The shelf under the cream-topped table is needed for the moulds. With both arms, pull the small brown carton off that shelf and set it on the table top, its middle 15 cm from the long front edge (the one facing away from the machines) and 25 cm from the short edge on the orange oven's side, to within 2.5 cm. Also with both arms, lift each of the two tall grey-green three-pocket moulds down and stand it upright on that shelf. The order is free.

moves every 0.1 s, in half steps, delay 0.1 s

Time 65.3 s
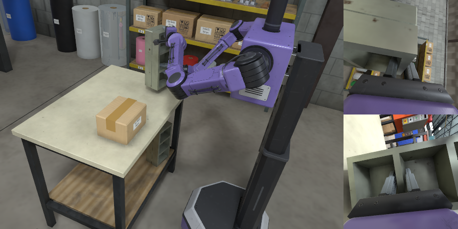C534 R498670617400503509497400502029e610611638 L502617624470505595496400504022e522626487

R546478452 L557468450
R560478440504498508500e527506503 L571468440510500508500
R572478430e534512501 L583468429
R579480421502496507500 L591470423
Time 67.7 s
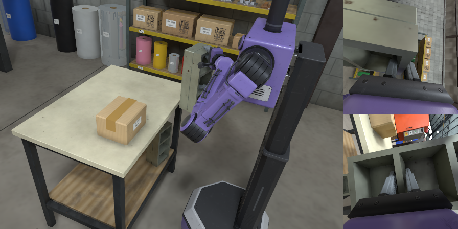C534 R550675568400502508498400501029e623628632 L554621575469505595497400504022e537651453

R500496494e498510499 L511486493e498508499
R500506494e498518499 L509494492e497518501
R500514494e500528500 L511502493e499528502
R500520494e500534500 L509510492e502536501
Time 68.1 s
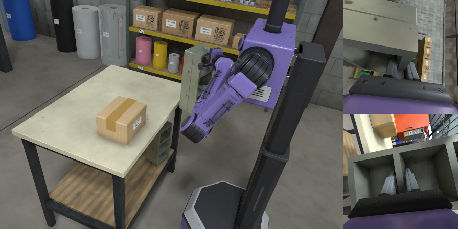C534 R550677568400502508498400501029e623631632 L554623574469505595497400504022e537653453

R500526494e500542500 L511516493e502542501
R502536494e498548499 L511524493e503550499
R502542494e498554499 L511532493e505554497
R500550494e497556497 L510538495e506556494
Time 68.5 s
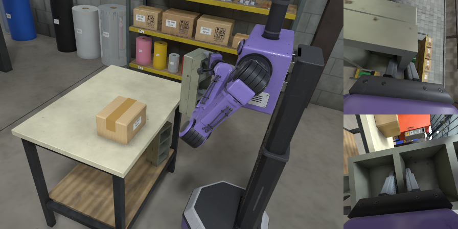C534 R550684568400502508498400501029e623639632 L554630574469505595497400504022e537661452

R500548494e497556497 L508536494e506554496
R500544494e497554497 L508534494e503552497
R500538494e498552499 L509528492e503552499
R500536494e498552499 L511526493e502552501
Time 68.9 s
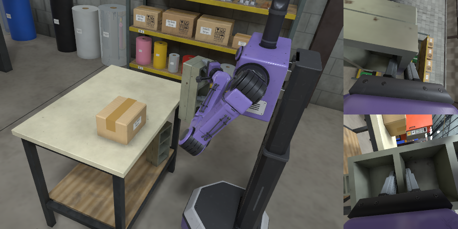C534 R550694568400502508498400501029e622648631 L554641574469505595497400504022e537670452

R500536494e500552500 L511526493e502554501
R499538496e500552500 L510526495e502554501
R499540496e498552499 L508530494e503554499
R499538496e498552499 L508526494e503554499
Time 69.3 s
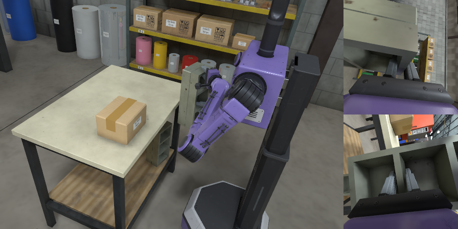C534 R550703568400502508498400501029e622657631 L554650574469505595497400504022e537679452

R500538494e498552499 L509528492e503554499
R500536494e500552500 L509526492e502554501
R500540494e498554499 L511528493e503554499
R499538496503500505500e498552499 L510528495e502554501
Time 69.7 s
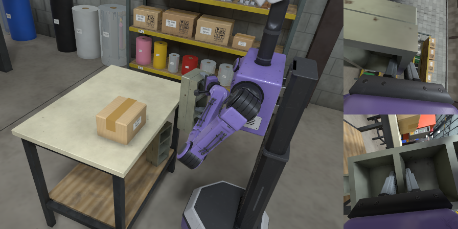C534 R550713567400502508498400501029e622667631 L554659574469505595497400504022e537689452

R499538496e500552500 L510528495e502552501
R499536496e500550500 L508526494e502552501
R500540494e498552499 L508528494e503552499
R500538494e498552499 L508528494e504554499
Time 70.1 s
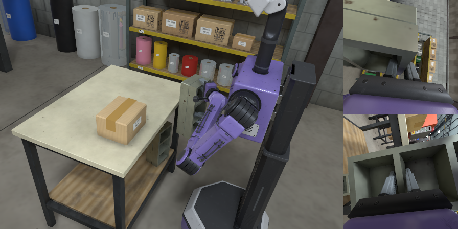C534 R550722568400502508498400501029e622676631 L554668574469505595497400504022e537697452

R499538496e498552499 L508528494e504554499
R499536496e500550500 L508526494e502554501
R499536496e500550500 L508524494e502552501
R499536496e500550500 L508524494e502552501
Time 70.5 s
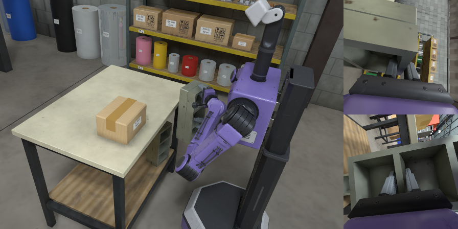C534 R550729568400502508498400501029e622682631 L554676574469505595497400504022e537704452

R499538496e498552499 L508526494e503552499
R499538496e498552499 L508526494e503552499
R499536496e500550500 L508526494e502552501
R499536496e500552500 L508526494e502552501
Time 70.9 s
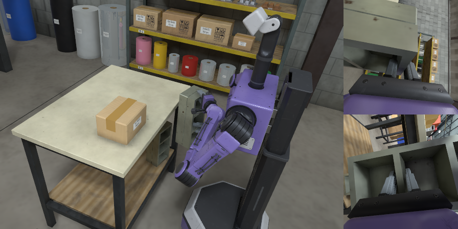C534 R550738568400502508498400501029e622691631 L554685574469505595497400504022e537713452

R497538495e500552500 L508528494e502554501
R497540495e498554499 L508528494e503554499
R497540495e498552499 L508528494e503554499
R499538496e498550499 L508526494e503552499
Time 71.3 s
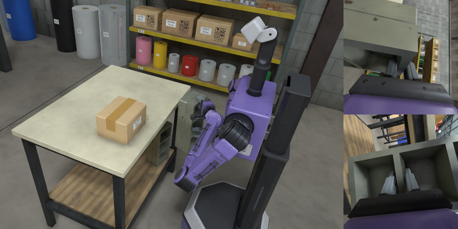C534 R550748567400502508498400501029e622703631 L554695574469505595497400504022e537724452

R499536496e500550500 L508524494e502552501
R499536496e500550500 L508526494e502552501
R499536496e500550500 L508526494e502554501
R499538496e498552499 L508528496e502554501
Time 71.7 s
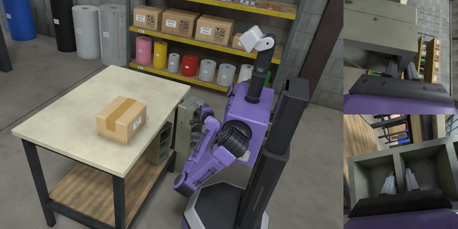C534 R550757567400502508498400501029e622711631 L554704574469505595497400504022e537733452

R499540496e498552499 L508528496e504554499
R497538495e498550499 L508526496e503552499
R497536495e500550500 L508524494e503550499
R497532495e500548500 L508520494e502550501
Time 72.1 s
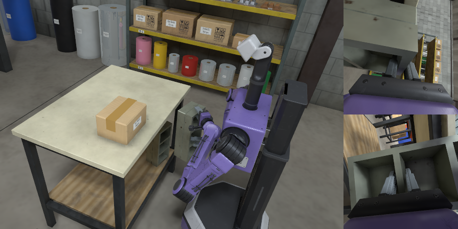C534 R550766567400502508498400501029e622720631 L554713574469505595497400504022e537742452

R499528496e501546503 L508516494e501550504
R499520497e503540505 L508508496e498546506
R497510497e501530503 L508500496e498534506
R497502497e498522499 L508492496e503524497
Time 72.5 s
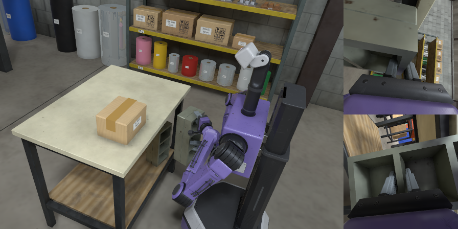C534 R550773567400503508497400501029e623727632 L554720574469505595497400504022e537750453

Re496512499 Le506512494
hold
hold
hold
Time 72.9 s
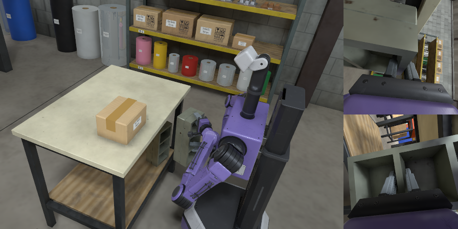C534 R550775567400502508498400501029e623728632 L555721574469505595497400504022e537751453

R487500483503496505500 L496490482508498507500
R473514468503494505500 L482504466508496507500
R456532449503490505500 L462520449508492507500
R445540439503486505500 L450530441510488508500
R437546436503484505500 L438536439508484507500
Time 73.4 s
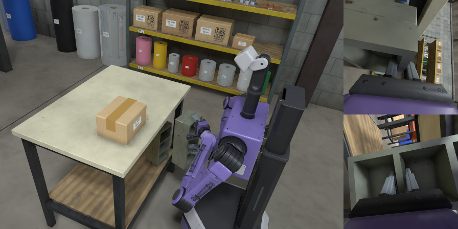C534 R545779562400502505498400501029e615734627 L550726569466505594497400504022e538750442

R428548438503482505500e435538455 L431536441508482507500
R420546443503482505500 L423534446508482507500
R413542451503480505500 L417532453508480509500
R408536460503480503500 L410526461508480509500
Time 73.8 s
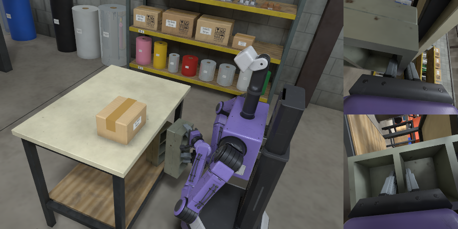C534 R533790552400502493498400502029e604739620 L536736559456505590496400503022e540747429

R403530469503478505500 L405530470508478509500
R400524479503478505500 L400514479506478508500
R396518488503476505500e438492466 L396508488506476508500
R393508498504478508500 L394498496505476510500
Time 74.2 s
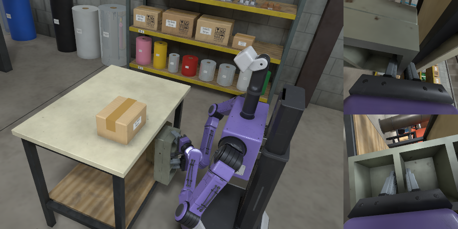C534 R516798546402502479497400502029e591738614 L518744555445504583496400503023e539745426

R392504506502478507500 L393494504505476510500
R394500513503478505500 L393490510505476510500e491512539
R396496515503478505500 L396484515505476510500e490514547
R407496519502480507500 L410484516505480510500e492514548
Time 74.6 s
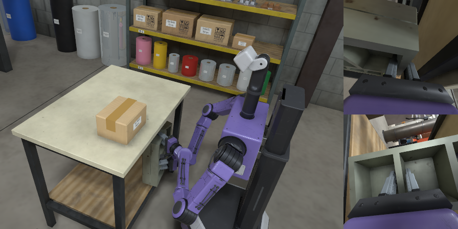C534 R498801547406502465497400501029e581735608 L498748556433505574496400502023e537746432

R425500517502484507500 L429488516505484510500e492512542
R454506512 L459496509505490510500e499510529
R477514507 L482502504e507510517
R494518500 L500506500e512510508
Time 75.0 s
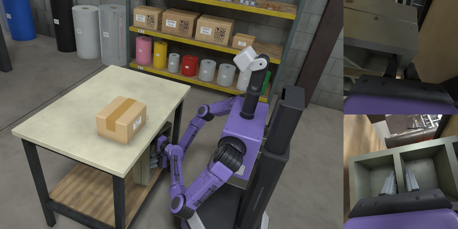C534 R485804550410502457498400500029e576735601 L486751558427504568495400501023e536748438

R500518500 L507508498e513510505
R500516500 L509504499e511508504
R501512498 L509502499e509508503
R499502497 Le507506504
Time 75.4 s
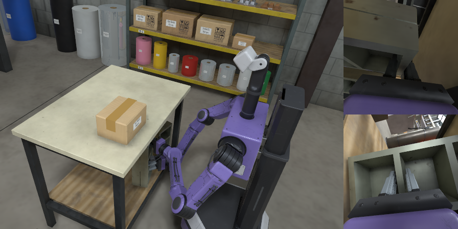C534 R485810550410502457498400500029e576739595 L485757558426504568496400501023e538749438

R501498498 L505488497
hold
hold
hold
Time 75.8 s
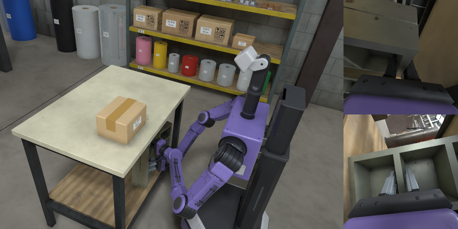C534 R485810550410500457500400500029e576740594 L486757559426503568497400501023e538750438

R500504500502498501523 L501496498502498507529
hold
hold
R504504499500500500500
R513502505 L511508491
